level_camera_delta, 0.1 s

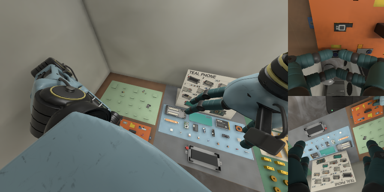R 181 231 79, 0 100 0, -80 0 60, 112, tips 19 -66 131, 19 66 131, -19 66 131, -19 -66 131. L -174 686 123, -6 98 -17, 96 1 -29, 7, tips 19 11 110, 19 -13 110, -19 -6 107, -19 6 107. Base. Camera 718, 0 84 54, 100 0 0

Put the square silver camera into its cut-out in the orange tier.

R500500500500500500500 L500509499501499501493t500494497i500509494m500505497r500497498 B500500500
